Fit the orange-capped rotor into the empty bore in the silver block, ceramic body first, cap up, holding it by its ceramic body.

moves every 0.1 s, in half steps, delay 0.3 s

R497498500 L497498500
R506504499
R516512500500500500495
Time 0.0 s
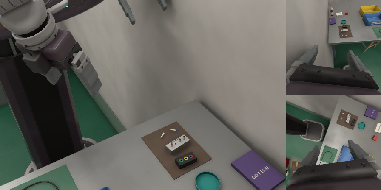C541 R463597371523595522588490453094e416489389 L501605464543562435410522462094e477500504

R536524501503500500500 L500500500
R556536505506500499496
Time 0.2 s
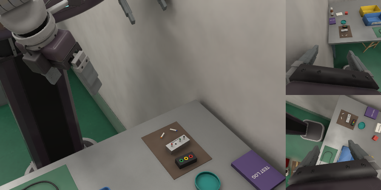C541 R463596371523595522588490453094e416489389 L501605464543562435410522462094e477500504

R573546509506500499500
R582550514506500499495
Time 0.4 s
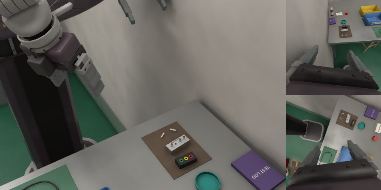C541 R466598371523595523588490453089e418490389 L500605464543562435410522462094e477500504

R583550522506500499500
R579550529506500499495
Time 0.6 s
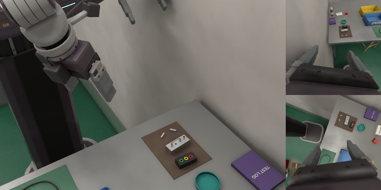C541 R473603371522594525588492453085e423495387 L501605464543562435410522462094e477500504

R576550537505500497500
R572554542505500497496
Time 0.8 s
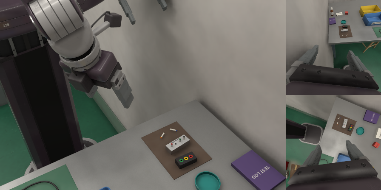C541 R482609373522594527588493453080e429501385 L501605464543562435410522462094e477500504

R564558545506498499500 L497498500
R556564549506498499493
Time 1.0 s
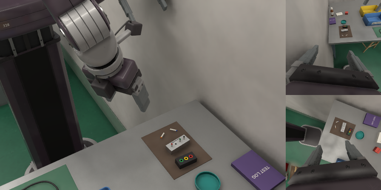C541 R488613375521593529588495453075e436508385 L501605464543562435410522462094e477500504

R548570552506500499500
R542574553506500499500
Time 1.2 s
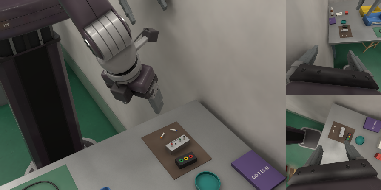C541 R498620381521593531588496453071e442515386 L501605464543562435410522462094e477500504

R533574551506500499500
R524572546504500498500
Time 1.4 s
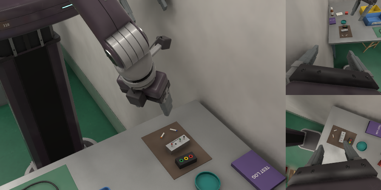C541 R502626385520592533589497454064e447522388 L501605464543562435410522462094e477500504

R516558537503500497500
R508542525
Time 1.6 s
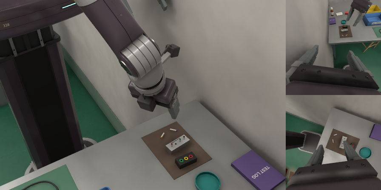C541 R507634390519592535589499454064e451531390 L501605464543562435410522462094e477500504

R504522514501500498500
hold
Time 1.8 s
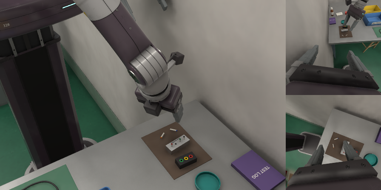C541 R510644396519591537589500454064e454538392 L501605464543562435410522462094e477500504

hold
R497498500
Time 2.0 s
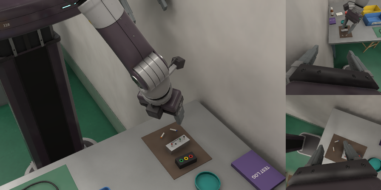C541 R511648399519591537589500454064e456543394 L501605464543562435410522462094e477500504

hold
hold
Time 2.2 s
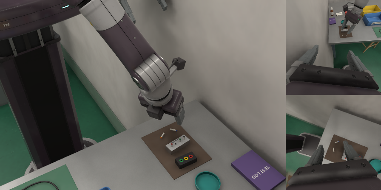C541 R511648399519591537589500454064e456544394 L501605464543562435410522462094e477500504

hold
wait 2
R496498499
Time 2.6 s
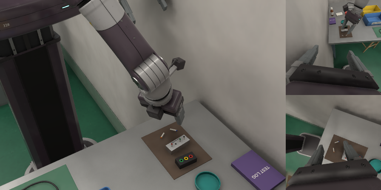C541 R511648399519591537589500454064e456544394 L501605464543562435410522462094e477500504

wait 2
R497498500500500500491
R496502499
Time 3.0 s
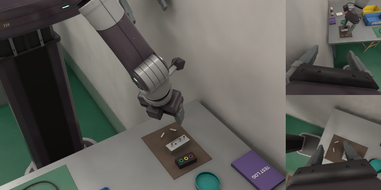C541 R511648399519591537589500454064e456544394 L501605464543562435410522462094e477500504

R493510499500502500479
R491520498
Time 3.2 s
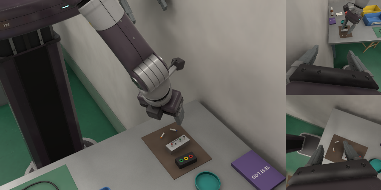C541 R511648399519591537589500454064e456544394 L501605464543562435410522462094e477500504

R490530497501502498485
R491534495
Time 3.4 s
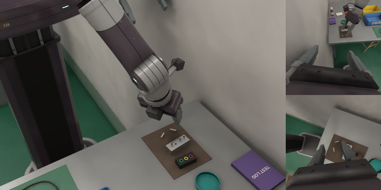C541 R511649399519591537589500454040e456544394 L501605464543562435410522462094e477500504

R491534495500502500500
R494530498
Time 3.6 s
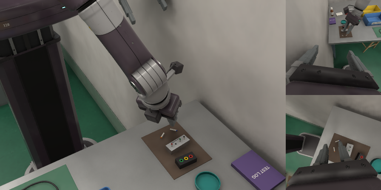C541 R510651399519591537588500453020e456546393 L501605464543562435410522462094e477500504

R496526499
R497518500
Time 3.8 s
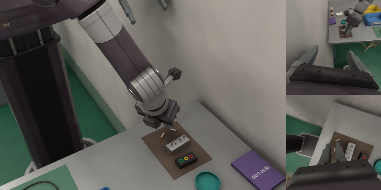C541 R509654398520591538588500453019e455549393 L501605464543562435410522462094e477500504

R498512499
R497508500
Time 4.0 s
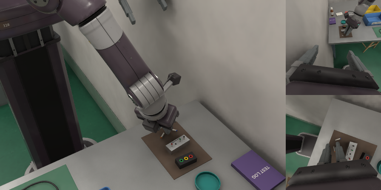C541 R509659398520591537588500452019e455552392 L501605464543562435410522462094e477500504

hold
R497500500
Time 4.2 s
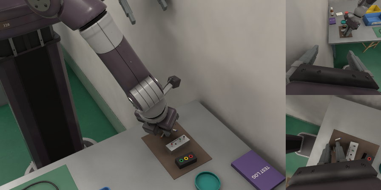C541 R509660398520591537588500452019e455555392 L501605464543562435410522462094e477500504

hold
hold
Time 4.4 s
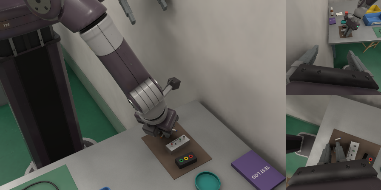C541 R509662398520591537588500452019e455556392 L501605464543562435410522462094e477500504

hold
hold
R499500502
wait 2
R498498499500500500481
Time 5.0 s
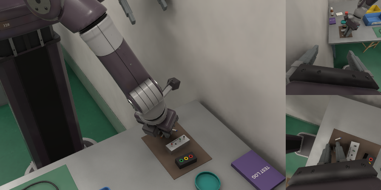C541 R509662398520591537588500452019e455556392 L501605464543562435410522462094e477500504

hold
R497498500
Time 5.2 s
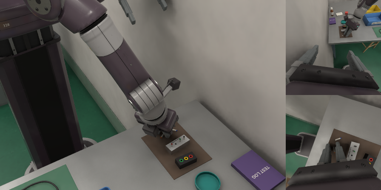C541 R509662398520591537588500452019e455556393 L501605464543562435410522462094e477500504

hold
hold
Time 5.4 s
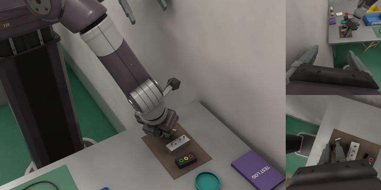C541 R509662398520591537588500452017e455556393 L501605464543562435410522462094e477500504

hold
hold
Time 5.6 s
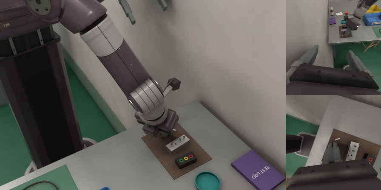C541 R509662398520591537588500452003e455556392 L501605464543562435410522462094e477500504

Re492510501
Re482518506
Re481522507
Re481524507
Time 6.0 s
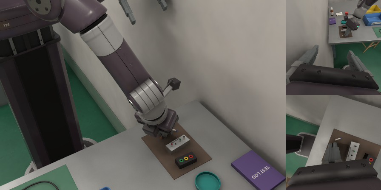C541 R509662398520591537588500452003e455556393 L501605464543562435410522462094e477500504

Re478526508
Re478526508
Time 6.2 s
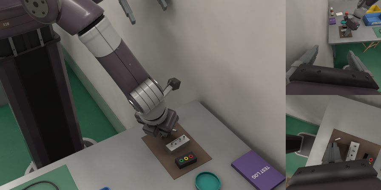C541 R509662398520591537588500452003e454558393 L501605464543562435410522462094e477500505

R498496499
R497494500
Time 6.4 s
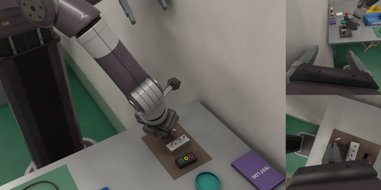C541 R509662398520591537588500452003e451560394 L501605464543562435410522462094e478500505

R498488499495498496500
R498484499489496494500
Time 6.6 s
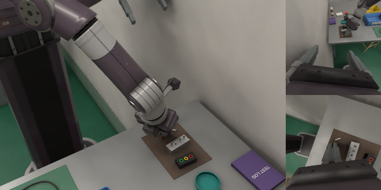C541 R509662398520591537588500452003e449563395 L501605464543562435410522462094e478500505

R498482499481492492500
R497486497474488491500
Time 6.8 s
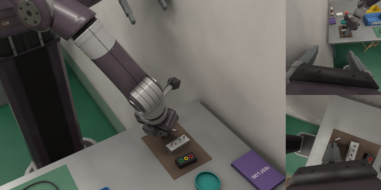C541 R509661398520591537588500452003e449563395 L501605464543562435410522462094e478500505

R498490496468488489500
R499496494465488489500
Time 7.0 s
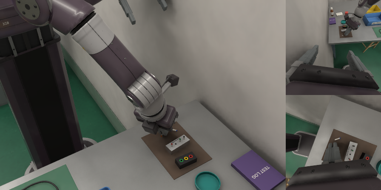C541 R509660397522592533589495454003e448560396 L501605464543562435410522462094e478500505

R498500493464488491500
R498502493465486492500
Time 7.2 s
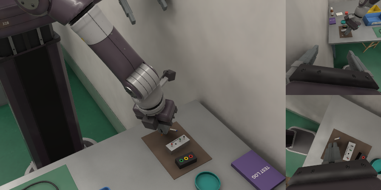C541 R509658397524594524590487459003e448556398 L501605464543562435410522462094e478500505

R499502492465486492500
R499504492464488493500e500496531
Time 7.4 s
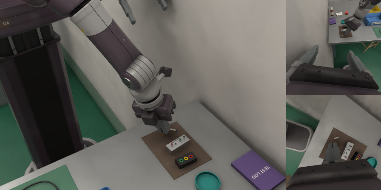C541 R509658396527595516591480464003e447553401 L501605464543562435410522462094e478500505

R499504494464488493500
R501502493467488493500
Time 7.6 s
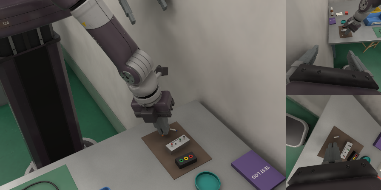C541 R509659395530595502592472474003e448551404 L501605464543562435410522462094e478500505

R501500493475492495500
R499500494481492497500
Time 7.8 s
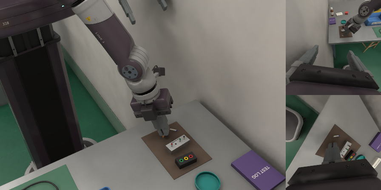C541 R509659395532594492593467483003e448550407 L501605464543562435410522462094e478500505

R499498494476462506500
R500498497467428514500
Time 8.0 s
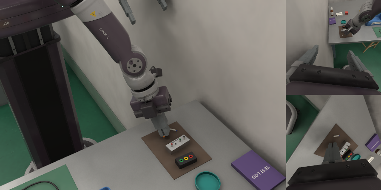C541 R510659395535592483593463491003e446552411 L501605464543562435410522462094e477500505

R498498499462410521500
R498498499462408523500
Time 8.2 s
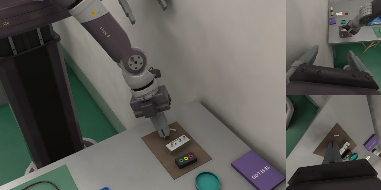C541 R510659394536591479593463499003e443555412 L501605464543562435410522462094e477500505

R497498497462408523500
R498498499462406523500
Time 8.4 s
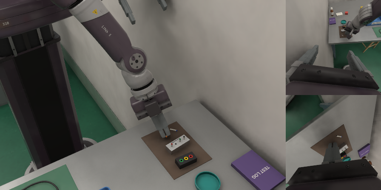C541 R510659394536591478592468523003e444554413 L501605464543562435410522462094e477500505

R497498500462406523500
R497498500462408523500
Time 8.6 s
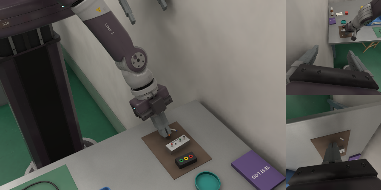C541 R510659394536591478575485564003e446553413 L501605464543562435410522462094e478500505

R498498499461408522500
R498498499461406522500
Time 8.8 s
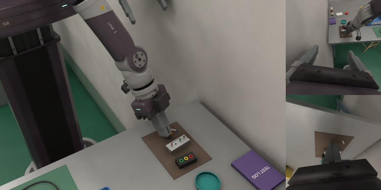C541 R510659394536591478549501587003e448551412 L501605464543562435410522462094e477500505

R498498499462406523500
R498498499462408523500
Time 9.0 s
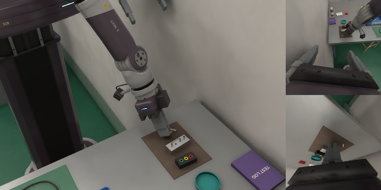C541 R510659394536591478524513596003e449550412 L501605464543562435410522462094e477500505

R498498499462408523500
R497498500461406522500
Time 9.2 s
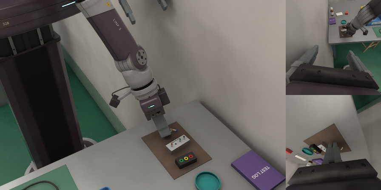C541 R510659394536591478479531593003e450549412 L501605464543562435410522462094e477500505

R497498500461406522500
R497498500462408523500
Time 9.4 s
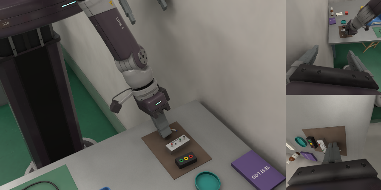C541 R510659394536591478454537581003e452548412 L501605464543562435410522462094e477500505

R498498499462408523500
R500498500462406523500
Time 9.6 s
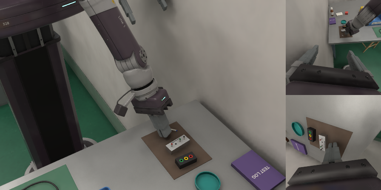C541 R510659394536591478422542545003e454547412 L501605464543562435410522462094e477500505

R500498500461406522500
R497498500461406522500
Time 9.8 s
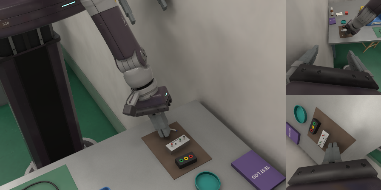C541 R510659394536591478408539510003e455546411 L501605464543562435410522462094e477500505

R497498500464406522500
R497500500464412522500
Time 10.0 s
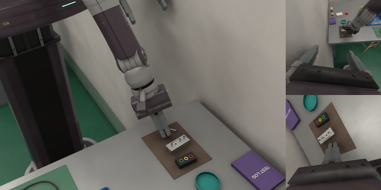C541 R510659394536591478408529472003e456545411 L501605464543562435410522462094e477500505

R498502499476442514500
R498504499491478505500
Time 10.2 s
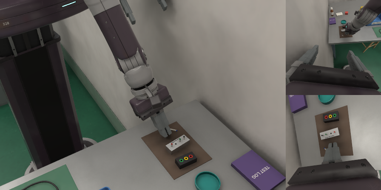C541 R510659394536591478423516439003e457544411 L501605464543562435410522462094e477500505

R500504500
R497506500
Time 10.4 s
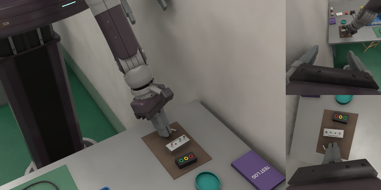C541 R510660394536591478444502417003e458544411 L501605464543562435410522462094e477500505

R497506500
R497504500500500500500
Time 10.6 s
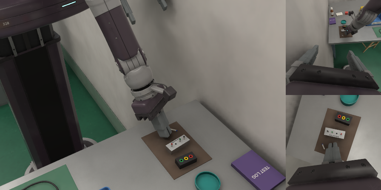C541 R510660394536590478448500415003e459544411 L501605464543562435410522462094e477500505

hold
R497500500500498500516
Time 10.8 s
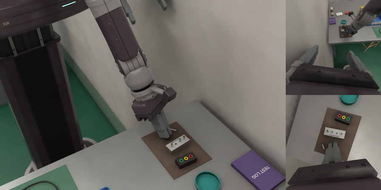C541 R510661394536590478448500415003e459545411 L501605464543562435410522462094e478500505

R498498499
hold
